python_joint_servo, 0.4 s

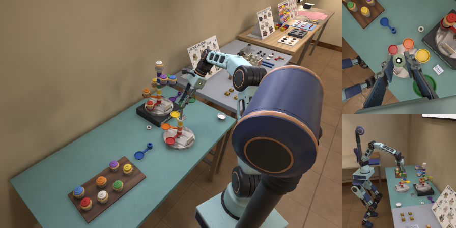R joints 28 35 13 74 19 76 -102, 591 -73 287, 7 43 -90, 99 -17 0, 28. Torso joints 327. Base. Camera -186 472 996, 65 -40 -64, -49 -87 4
arm.servo_j([0.488, 0.612, 0.229, 1.298, 0.330, 1.319, -1.789])
arm.gripper.move(0.028)
torso.move(0.327)
base.move(0.000, 0.000, 0.000)

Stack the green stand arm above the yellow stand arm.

arm.servo_j([0.470, 0.661, 0.198, 1.382, 0.352, 1.197, -1.852])
arm.gripper.move(0.000)
